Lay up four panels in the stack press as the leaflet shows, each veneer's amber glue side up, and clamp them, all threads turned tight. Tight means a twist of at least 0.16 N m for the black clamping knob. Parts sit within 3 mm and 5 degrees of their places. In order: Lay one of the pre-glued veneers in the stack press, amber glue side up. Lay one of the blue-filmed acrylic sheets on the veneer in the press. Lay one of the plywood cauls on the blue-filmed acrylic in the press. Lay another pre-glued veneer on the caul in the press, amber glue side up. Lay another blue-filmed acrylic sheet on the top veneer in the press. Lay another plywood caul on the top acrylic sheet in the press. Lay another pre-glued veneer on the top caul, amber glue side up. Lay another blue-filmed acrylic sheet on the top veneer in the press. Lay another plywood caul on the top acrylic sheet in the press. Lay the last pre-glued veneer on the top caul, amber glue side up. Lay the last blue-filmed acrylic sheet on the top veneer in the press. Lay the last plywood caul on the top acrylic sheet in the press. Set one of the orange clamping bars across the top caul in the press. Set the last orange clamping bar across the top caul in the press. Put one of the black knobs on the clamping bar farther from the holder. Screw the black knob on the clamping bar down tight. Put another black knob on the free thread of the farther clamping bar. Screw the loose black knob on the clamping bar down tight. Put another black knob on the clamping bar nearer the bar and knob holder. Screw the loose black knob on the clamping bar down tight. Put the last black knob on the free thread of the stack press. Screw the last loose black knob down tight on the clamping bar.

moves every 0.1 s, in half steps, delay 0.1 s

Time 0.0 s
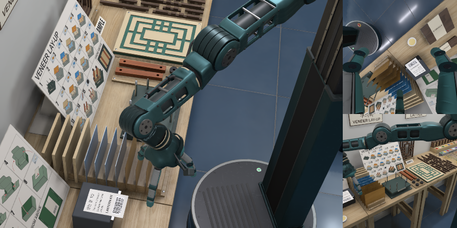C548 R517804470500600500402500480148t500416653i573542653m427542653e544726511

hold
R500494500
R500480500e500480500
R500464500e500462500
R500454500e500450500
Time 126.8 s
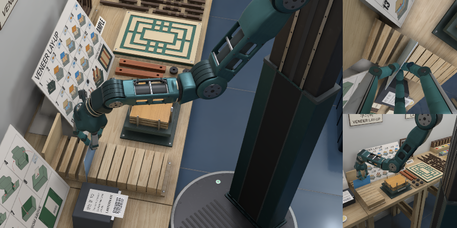C548 R465838523500600500599500484005t500489653i509505653m491505654e547778536

Rt500512494i487493492m513493491
Rt500522488i476486483m523486481
Rt500527483i471483476m530483474
R500498500t500526483i473485478m528484476
R500490500
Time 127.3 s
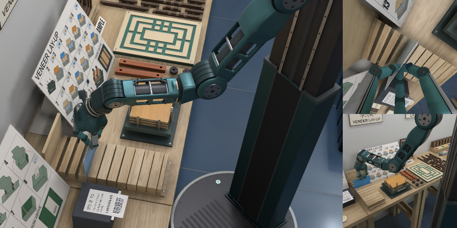C548 R465838523500600500599500484000t500491653i506503651m494503651e547778536

R500476500i473485477m527484477
R500452500
R500428500
R500404500
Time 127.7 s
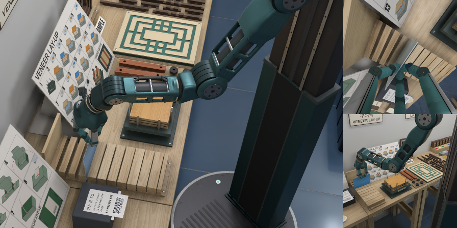C548 R465833523500600500599500484000t500491653i506503651m494503651e547778536

R502392502498504500500
R506400512492510502500
R514420524484520502500
R523454540472532503500
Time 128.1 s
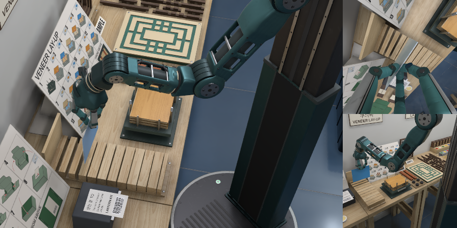C548 R466812524498600498598501480000t500491653i506503651m494503651e545777536

R531482553464542505500
R541500561460548505500
R543508561458552505500
R547514557458554505500m526484478
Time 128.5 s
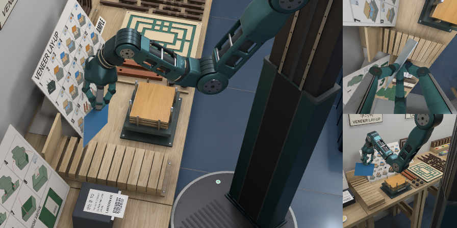C548 R471806534491596475589496454000t500491653i506503651m494503651e551780543

R549514553460554505500
R549514551460554505500
R551514549460556503500
R553516545460556503500
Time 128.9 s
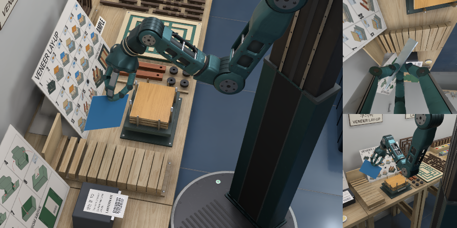C548 R481809545473584454565480426000t500491653i506503651m494503651e566785549

R553516541460556503500
R551516537460554503500t500526482m526484478
R551516533462556503500
R551516531462556503500
